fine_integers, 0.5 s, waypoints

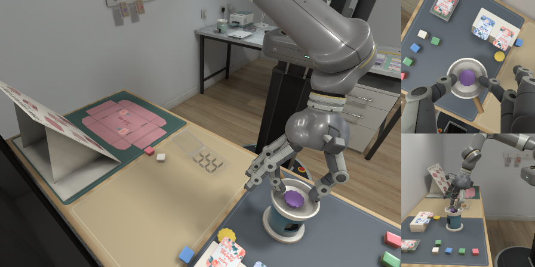R 598 264 148, 32 12 -94, 45 -89 4, 46, tips 0 -36 176, 30 102 173, 0 33 178, -30 102 173. Base. Camera 954 297 535, -58 -51 -63, -66 75 0
59815,26428,14812,-29653,-7130,-5357,4638,0,-3637,17559,3034,10232,17273,0,3331,17806,-3034,10198,17279,0,0,0

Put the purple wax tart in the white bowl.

58011,25484,21296,-29578,-7085,-5345,8986,0,-5782,17568,3034,12383,15767,0,5582,17811,-3034,12363,15790,-10,0,6
